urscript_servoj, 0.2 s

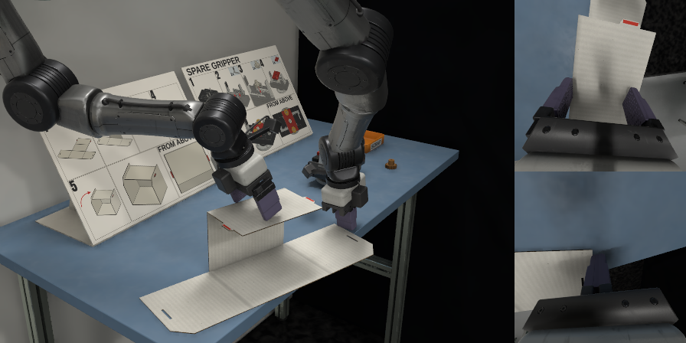R joints 45 25 -95 46 60 -39 -39, 524 -292 16, 17 -7 -98, 97 -18 18, 0. L joints 17 -8 -79 80 -4 -77 55, 285 -200 145, 36 -18 -92, -43 -90 1, 81. Torso joints 617. Base. Camera -536 -646 584, 81 44 -38, 47 -88 0
servoj([0.7816, 0.4429, -1.6641, 0.8083, 1.0388, -0.6797, -0.6824]) # right
rq_move(255) # right
servoj([0.2898, -0.1457, -1.3729, 1.3956, -0.0780, -1.3458, 0.9635]) # left
rq_move(34) # left
set_torso([0.617])
set_base([0.000, 0.000, 0.0000])

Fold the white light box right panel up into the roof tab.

servoj([0.7856, 0.4732, -1.6613, 0.8704, 1.0296, -0.6870, -0.6580]) # right
servoj([0.2872, -0.1399, -1.3728, 1.3916, -0.0763, -1.3275, 0.9655]) # left
set_base([0.000, 0.000, -0.0003])
